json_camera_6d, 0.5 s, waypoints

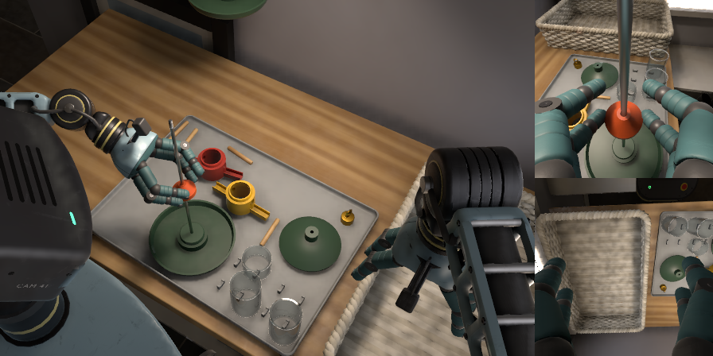R 180 134 673, -2 59 81, -84 -45 31, 112, tips 19 -66 131, 19 66 131, -19 66 131, -19 -66 131. L -140 11 942, 81 55 18, -39 75 -54, 35, tips 19 26 131, 19 -25 131, -19 -26 132, -19 26 131. Base. Camera 970, 1 -59 -81
{"right": {"position": [0.180, 0.134, 0.673], "rotation": [-0.540, 0.676, -0.502, -0.841, -0.445, 0.307], "gripper": 0.112, "thumb": [0.019, -0.066, 0.131], "index": [0.019, 0.066, 0.131], "middle": [-0.019, 0.066, 0.131], "ring": [-0.019, -0.066, 0.131]}, "left": {"position": [-0.140, 0.011, 0.942], "rotation": [0.437, -0.371, -0.819, -0.386, 0.745, -0.543], "gripper": 0.035, "thumb": [0.019, 0.026, 0.131], "index": [0.019, -0.025, 0.131], "middle": [-0.019, -0.026, 0.132], "ring": [-0.019, 0.026, 0.131]}, "base": [0.000, 0.000, 0.000]}

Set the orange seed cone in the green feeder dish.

{"right": {"position": [0.180, 0.134, 0.673], "rotation": [-0.540, 0.675, -0.502, -0.841, -0.445, 0.306], "gripper": 0.112, "thumb": [0.019, -0.066, 0.131], "index": [0.019, 0.066, 0.131], "middle": [-0.019, 0.066, 0.131], "ring": [-0.019, -0.066, 0.131]}, "left": {"position": [-0.142, 0.078, 1.034], "rotation": [0.442, -0.368, -0.818, -0.384, 0.747, -0.543], "gripper": 0.036, "thumb": [0.019, 0.026, 0.131], "index": [0.019, -0.026, 0.131], "middle": [-0.019, -0.014, 0.128], "ring": [-0.019, 0.015, 0.128]}, "base": [0.000, 0.000, 0.000]}
